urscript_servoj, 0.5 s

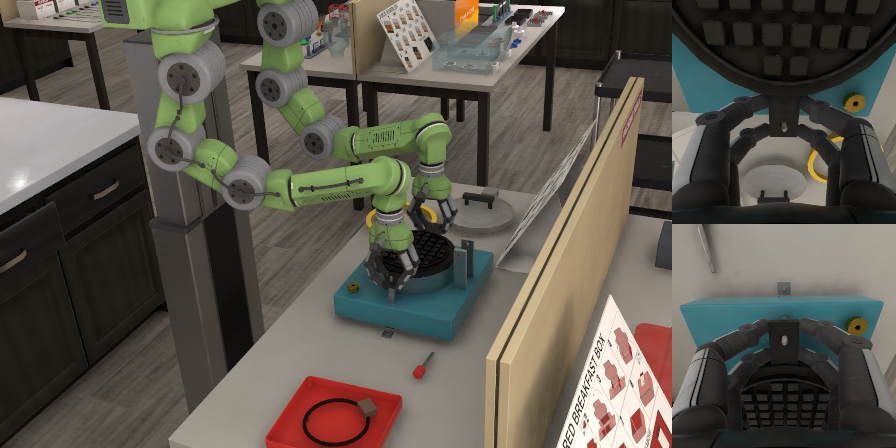R joints -16 -21 66 55 137 124 -27, 458 -87 126, 0 0 -100, -100 -1 0, 27, tips 18 -21 146, 18 22 146, -18 21 146, -18 -21 146. L joints -5 -13 43 78 128 138 133, 458 164 126, 0 0 -100, -100 0 0, 27, tips 18 21 146, 18 -21 146, -18 -22 146, -18 21 146. Torso joints 847. Base. Camera 1077 -1464 1092, -42 77 -48, 89 44 -7
servoj([-0.2873, -0.3654, 1.1448, 0.9658, 2.3840, 2.1642, -0.4736]) # right
rq_move(201) # right
set_thumb([0.018, -0.021, 0.146]) # right
set_index([0.018, 0.022, 0.146]) # right
set_middle([-0.018, 0.021, 0.146]) # right
set_ring([-0.018, -0.021, 0.146]) # right
servoj([-0.0900, -0.2297, 0.7457, 1.3637, 2.2280, 2.4040, 2.3199]) # left
rq_move(201) # left
set_thumb([0.018, 0.021, 0.146]) # left
set_index([0.018, -0.021, 0.146]) # left
set_middle([-0.018, -0.022, 0.146]) # left
set_ring([-0.018, 0.021, 0.146]) # left
set_torso([0.847])
set_base([0.000, 0.000, 0.0000])

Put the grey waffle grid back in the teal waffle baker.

servoj([-0.2861, -0.3666, 1.1397, 0.9686, 2.3880, 2.1573, -0.4716]) # right
rq_move(230) # right
set_thumb([0.018, -0.018, 0.145]) # right
set_index([0.018, 0.018, 0.145]) # right
set_middle([-0.018, 0.017, 0.145]) # right
set_ring([-0.018, -0.016, 0.145]) # right
servoj([-0.0896, -0.2298, 0.7398, 1.3677, 2.2333, 2.3959, 2.3260]) # left
rq_move(230) # left
set_thumb([0.018, 0.018, 0.145]) # left
set_index([0.018, -0.017, 0.145]) # left
set_middle([-0.018, -0.018, 0.145]) # left
set_ring([-0.018, 0.017, 0.145]) # left
set_base([0.000, 0.000, 0.0001])
